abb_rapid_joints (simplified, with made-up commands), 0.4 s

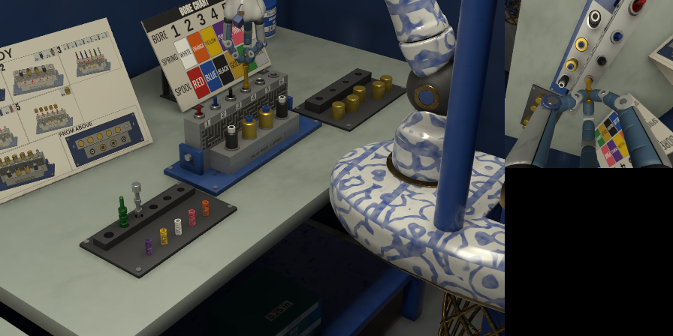R joints -6 21 -9 96 3 63 -5, 521 -12 216, 0 -1 -100, 100 1 0, 4, tips 0 -10 146, 8 5 146, -9 5 146. Torso joints 541. Base. Camera -531 1280 938, 54 -67 -52, -78 -62 -1
MoveAbsJ [-6.2,21.4,-9.4,95.9,3.3,62.7,-4.5], v10, fine, tool0;
g_MoveTo 3.7;
Set_thumb [0.0,-9.9,146.0];
Set_index [8.3,4.9,146.2];
Set_middle [-8.9,4.5,146.0];
Set_torso [541.5];
Set_base [0.0,0.0,0.0];

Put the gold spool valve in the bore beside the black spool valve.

MoveAbsJ [-6.2,21.7,-9.4,96.1,3.4,62.3,-4.5], v10, fine, tool0;
g_MoveTo 0.0;
Set_thumb [-1.0,-4.2,143.3];
Set_index [2.3,1.2,143.0];
Set_middle [-1.9,1.5,142.0];
Set_base [0.0,-0.2,0.0];
